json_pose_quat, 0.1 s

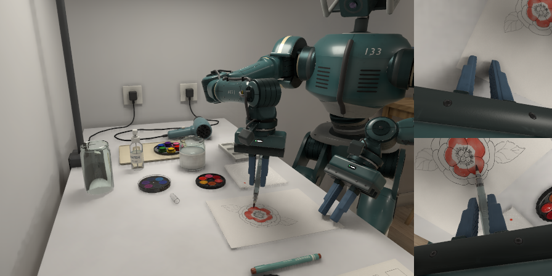R 512 -70 56, 0 0 -100, 35 -94 0, 15. L 482 94 17, 59 -25 -77, -39 -92 1, 20. Base. Camera 1094 232 379, -75 -58 -32, -62 79 0
{"right": {"position": [0.512, -0.070, 0.056], "rotation": [0.002, 0.984, 0.179, 0.001], "gripper": 0.015}, "left": {"position": [0.482, 0.094, 0.017], "rotation": [0.071, 0.922, -0.187, 0.333], "gripper": 0.020}, "base": [0.000, 0.000, 0.000]}

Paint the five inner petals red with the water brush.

{"right": {"position": [0.517, -0.070, 0.050], "rotation": [0.002, 0.984, 0.179, 0.002], "gripper": 0.014}, "left": {"position": [0.482, 0.094, 0.015], "rotation": [0.071, 0.922, -0.186, 0.331]}}
